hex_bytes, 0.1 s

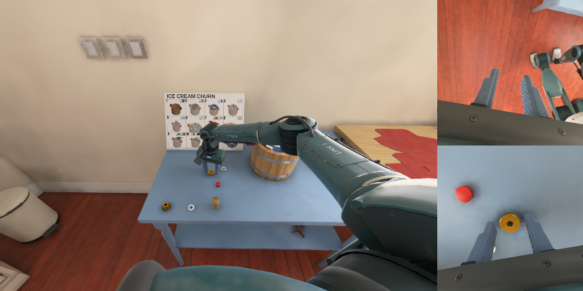R -34 539 484, 0 100 0, -96 0 28, 43. L -444 231 114, 0 100 0, 100 0 -5, 34. Base. Head -23 39. Camera 562, 0 63 78, 100 0 0

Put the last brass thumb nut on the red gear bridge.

7FD80381E800800800D51800800800800800800B0D800800800800800
